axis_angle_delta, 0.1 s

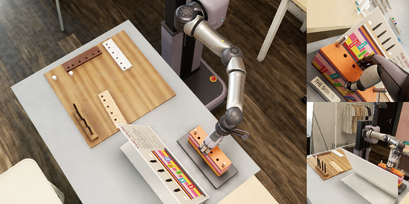R 586 -414 141, -2 1 -100, 4 -100 -1, 57, tips 14 4 105, 18 74 105, 3 74 105, -10 74 102. Base. Camera 865 -874 1576, -37 24 -90, 58 81 -2

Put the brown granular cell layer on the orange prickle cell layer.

position: 0.0 0.0 0.0; gripper: 6.5; thumb: -0.1 -0.4 0.0; index: 0.0 0.3 0.0; middle: 0.0 0.5 0.0; ring: 0.0 0.3 0.0
base: 0.0 0.0 0.0
